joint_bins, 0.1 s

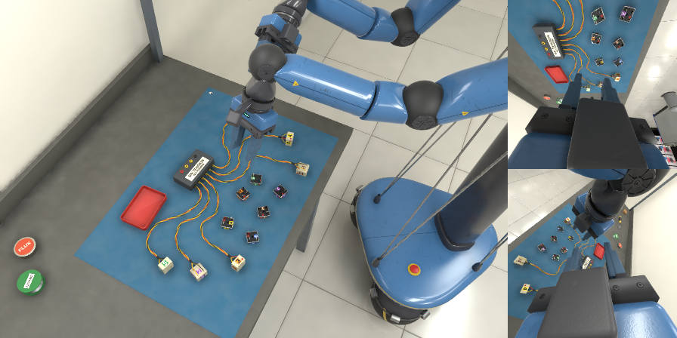R joints -1 26 96 53 -80 -99, 662 -30 308, 45 79 -41, 71 -3 71, 43. L joints -15 48 59 -15 -96 -127, 718 98 201, 24 20 -95, -64 77 0, 39. Torso joints 762. Camera 760 696 1011, -6 -55 -83, -100 10 1

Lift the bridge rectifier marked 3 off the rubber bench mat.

128 128 128 128 128 128 118 128 128 128 128 128 128 106 121
